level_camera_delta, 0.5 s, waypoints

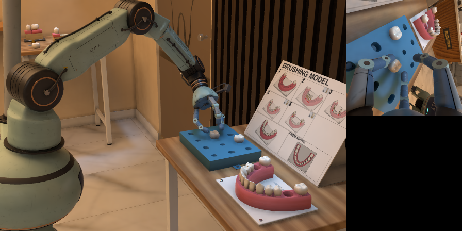R 132 576 1380, 28 61 -74, -70 -40 -59, 47, tips 0 -32 146, 27 15 147, -27 16 146. Base. Camera 658, -1 36 93, 100 2 0

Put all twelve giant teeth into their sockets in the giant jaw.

R500519500500500500500t500499500i499500500m500500500
